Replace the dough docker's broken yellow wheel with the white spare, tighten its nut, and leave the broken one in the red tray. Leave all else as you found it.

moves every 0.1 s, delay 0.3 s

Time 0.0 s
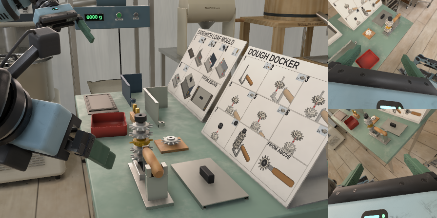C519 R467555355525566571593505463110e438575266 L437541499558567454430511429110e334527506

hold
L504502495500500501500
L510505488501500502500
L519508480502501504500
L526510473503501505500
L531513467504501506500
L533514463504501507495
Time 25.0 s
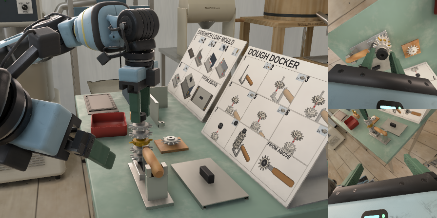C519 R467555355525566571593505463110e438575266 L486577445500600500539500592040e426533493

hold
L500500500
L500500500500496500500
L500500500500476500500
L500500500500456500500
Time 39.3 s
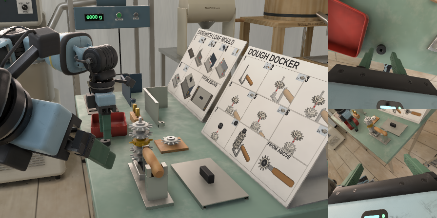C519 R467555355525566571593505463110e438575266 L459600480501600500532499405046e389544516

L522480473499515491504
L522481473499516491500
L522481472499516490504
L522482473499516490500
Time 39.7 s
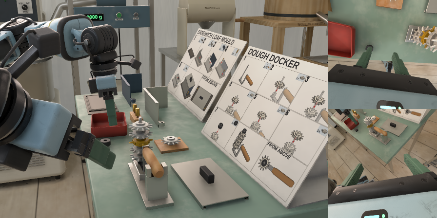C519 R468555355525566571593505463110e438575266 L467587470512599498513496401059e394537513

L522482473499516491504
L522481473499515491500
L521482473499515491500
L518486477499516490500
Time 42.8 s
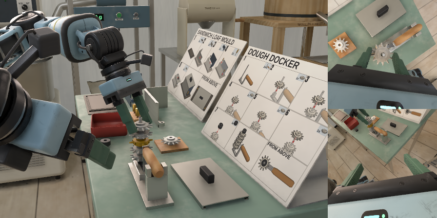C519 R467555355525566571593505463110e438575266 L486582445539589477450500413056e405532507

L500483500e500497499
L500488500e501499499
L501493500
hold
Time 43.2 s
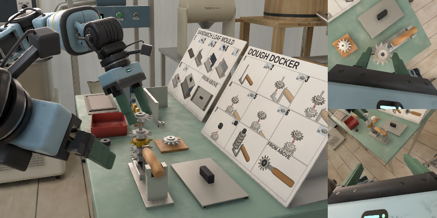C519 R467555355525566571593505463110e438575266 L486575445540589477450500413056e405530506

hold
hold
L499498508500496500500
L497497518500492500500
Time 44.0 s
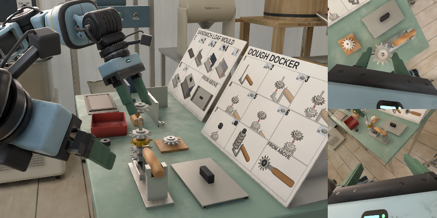C519 R468555355525566571593505463110e438575266 L486572450541589480457500410056e401531509

L493528545500491500500
L494535539500492500500
L495542530500494500500
L497546521500495500500
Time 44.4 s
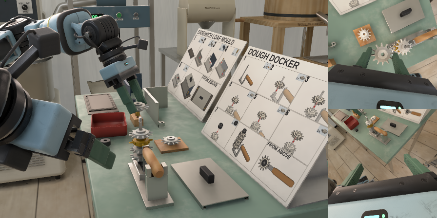C519 R467555355525566571593505463110e438575266 L483578468543589486469500405056e393538514

L498544512
L499538505
L499528501
L500518500
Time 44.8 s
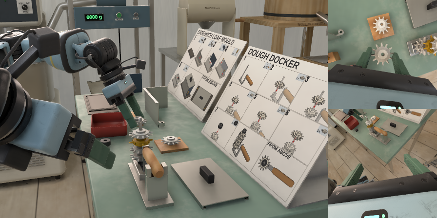C519 R467555355525566571593505463110e438575266 L481598482544589490479500402056e385549518

L500508500
L500503500
hold
hold
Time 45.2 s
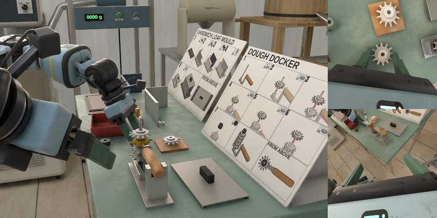C519 R467555355525566571593505463110e438575266 L481608483545589490479500402056e386550518

L500500500500500500514
hold
hold
hold
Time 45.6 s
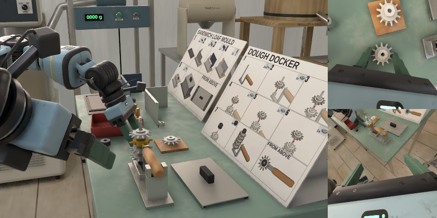C519 R467555355525566571593505463110e438575266 L481609483545589490479500402056e386550518

L500498500
L500491500
L500483499e499502501
L500472497
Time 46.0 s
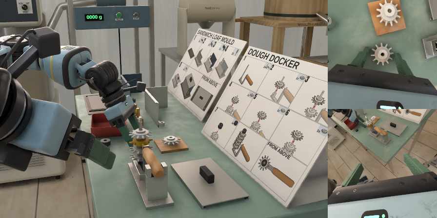C519 R467555355525566571593505463110e438575266 L481609483545589490479500402070e386550518

L501463494500501500500
L503459483501503500500
L505462472501505501500
L506467463500507500500
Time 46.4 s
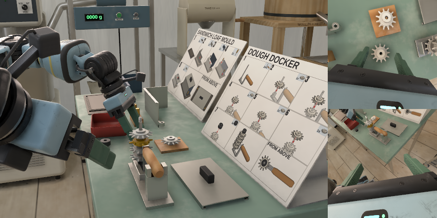C519 R467555355525566571593505463110e438575266 L481598482545589490478500402070e386549518

L507472459500508500500
L506474458500509500500
L506473458500509500500
L506476460500508500500e522481486
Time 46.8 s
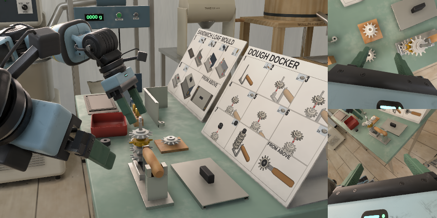C519 R467555355525566571593505463110e438575266 L484583467543589486469500405070e393539514

L506480465499507500500
L504490474499507500500
L502497482500508500500
L501501491
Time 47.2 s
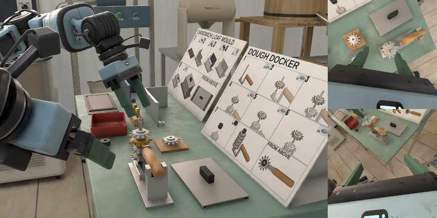C519 R467555355525566571593505463110e438575266 L486574452542589482459501409070e400532509

hold
hold
hold
hold
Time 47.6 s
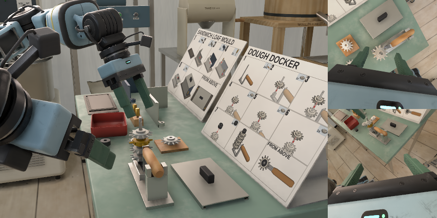C519 R467555355525566571593505463110e438575266 L487572445540589479452500412070e405528506

L500508500
L500517500
L500526501
L500530501
L500526500
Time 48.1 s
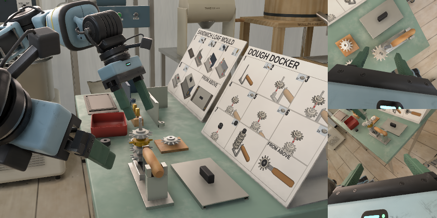C519 R467555355525566571593505463110e438575266 L486574445540589479452500412070e405529506

L500518500
L500510500
hold
hold
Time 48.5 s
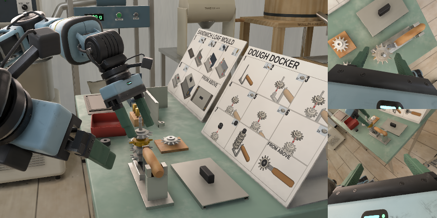C519 R468555355525566571593505463110e438575266 L487586445540589479452500412070e406533507

L500500500500499500460
L500500500500499500460
L500500500500500500460
L500500500500500500490
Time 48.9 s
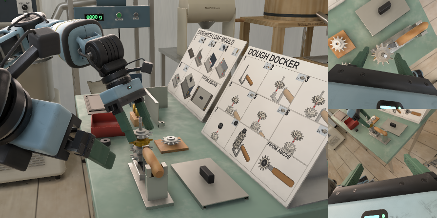C519 R467555355525566571593505463110e438575266 L487587445540589479452500412068e406533507

L500498500500500500490
L500492500500500500490
L500483500e499498500
L500475500
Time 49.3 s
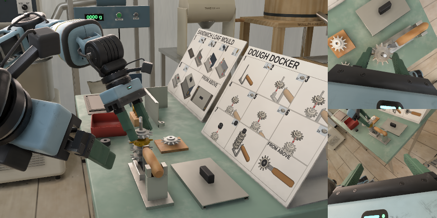C519 R467555355525566571593505463110e438575266 L487587445540589479453500412056e406533507

L500472500
L500474500
L500480500
L500490500
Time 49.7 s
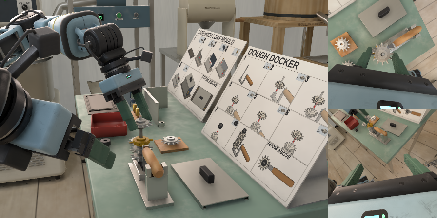C519 R467555355525566571593505463110e438575266 L487579445540589479453500412056e405531507

L501497500
hold
hold
L493499505500495500500
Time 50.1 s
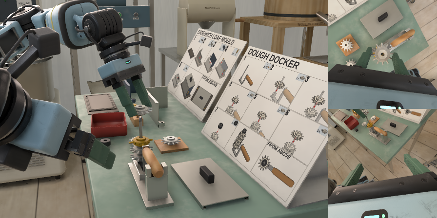C519 R467555355525566571593505463110e438575266 L486572445540589479453500412056e405528506

L486500512500490500500
L477509520500488500500
L470520525500488500500
L468531526500488500500
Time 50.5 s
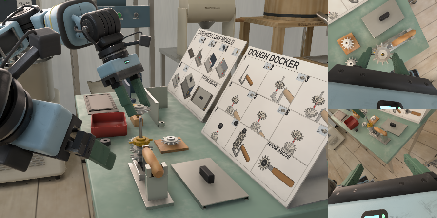C519 R468555355525566571593505463110e438575266 L484572448541589482459500409056e402529508

L471538523500489500500
L477545518500492500500
L483549513500494501500
L490547508500496501500
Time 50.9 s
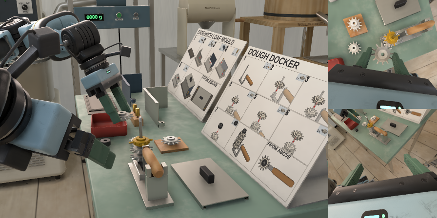C519 R467555355525566571593505463110e438575266 L471584458545589489476500403056e389540516

L495540503
L499529501e500510502
L500519500
L500510500
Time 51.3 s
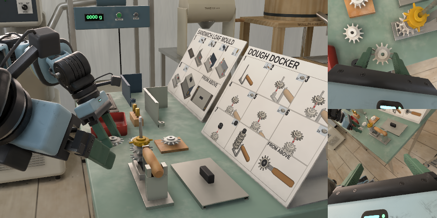C519 R467555355525566571593505463110e438575266 L467602462544589492482500402056e384548518

hold
hold
hold
L500500500500500500514
